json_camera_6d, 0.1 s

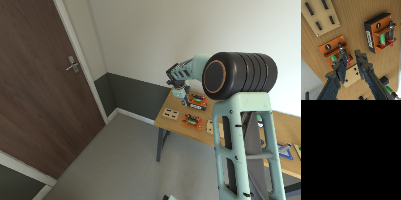R 234 11 779, 41 52 75, 42 -84 35, 22. Base. Camera 699, 0 -74 -67
{"arm": {"position": [0.234, 0.011, 0.779], "rotation": [-0.812, -0.173, 0.558, 0.419, -0.838, 0.349], "gripper": 0.022}, "base": [0.000, 0.000, 0.000]}

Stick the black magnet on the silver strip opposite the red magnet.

{"done": true}
